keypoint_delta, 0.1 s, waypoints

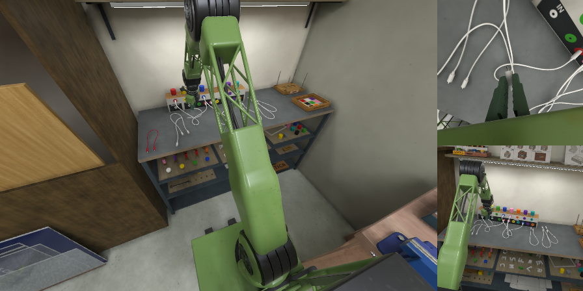R -179 542 906, -11 97 21, 29 -17 94, 10. Base. Camera 648, 0 71 71, 100 0 0

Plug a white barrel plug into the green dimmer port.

R532500548487487551501491521 B500500500
